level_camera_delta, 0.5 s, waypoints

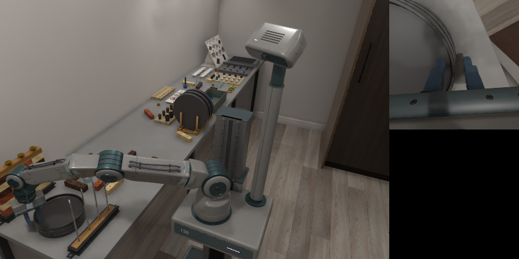R -613 920 836, 0 100 -1, -75 0 -66, 28. Base. Camera 980, 2 50 87, 100 -3 0

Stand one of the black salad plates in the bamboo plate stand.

R500504500 B500500500
